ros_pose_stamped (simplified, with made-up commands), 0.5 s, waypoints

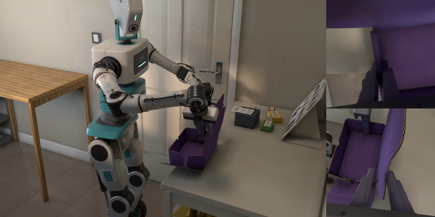R 542 -337 1043, 5 58 -81, 100 -9 0, 29. L 486 -80 874, 0 0 -100, -8 -100 0, 9. Base. Camera 758 -1633 1694, -27 88 -39, 96 29 0
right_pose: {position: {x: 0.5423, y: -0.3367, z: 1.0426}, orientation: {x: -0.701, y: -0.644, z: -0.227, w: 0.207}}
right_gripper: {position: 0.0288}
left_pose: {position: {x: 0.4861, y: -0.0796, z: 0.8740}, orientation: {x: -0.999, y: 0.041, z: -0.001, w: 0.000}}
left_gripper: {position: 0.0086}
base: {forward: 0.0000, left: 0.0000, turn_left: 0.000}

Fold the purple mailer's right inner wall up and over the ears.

right_pose: {position: {x: 0.5140, y: -0.4094, z: 1.0586}, orientation: {x: -0.860, y: -0.466, z: -0.131, w: 0.159}}
right_gripper: {position: 0.0182}
left_pose: {position: {x: 0.4860, y: -0.0795, z: 0.8690}, orientation: {x: -0.999, y: 0.040, z: -0.001, w: 0.001}}
left_gripper: {position: 0.0000}
base: {forward: 0.0001, left: 0.0000, turn_left: 0.000}
